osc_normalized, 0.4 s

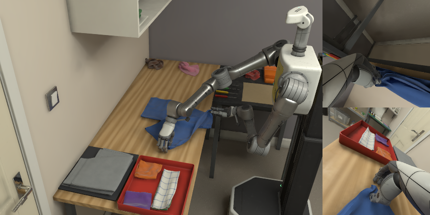R 669 228 17, -1 -2 -100, 31 95 -2, 36, tips 14 25 134, 25 77 135, 6 77 135, -12 78 132. L 463 -181 33, 99 10 9, -13 74 66, 0, tips 18 -47 135, 27 -56 136, 8 -55 135, -11 -51 132. Base. Camera 360 1663 1195, 20 -83 -53, -97 -24 0

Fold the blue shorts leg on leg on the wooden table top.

[-0.006, -0.017, 0.003, 0.000, 0.000, 0.000, 0.54, 0.007, 0.040, -0.001, 0.000, -0.036, 0.001, 0.000, -0.045, 0.000, 0.000, -0.053, 0.000, 0.000, 0.000, 0.000, 0.000, 0.000, 0.000, 1.00, 0.000, 0.000, 0.000, 0.000, 0.000, 0.000, 0.000, 0.000, 0.000, 0.000, 0.000, 0.000, 0.000, 0.000, 0.000]
